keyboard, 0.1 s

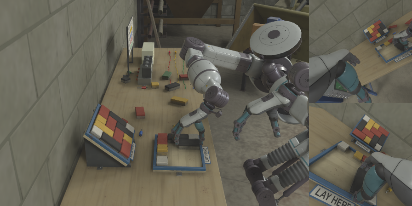R 164 868 1403, 0 100 0, -100 0 3, 92, tips 21 2 153, 30 114 154, 6 115 154. L 362 624 1063, 0 100 0, 100 0 1, 119, tips 21 14 152, 30 -130 154, 6 -130 154. Base. Camera 914, 0 43 90, 100 0 0

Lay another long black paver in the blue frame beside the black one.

R> thumb -1 -1 0 index 0 2 0 middle 0 2 0
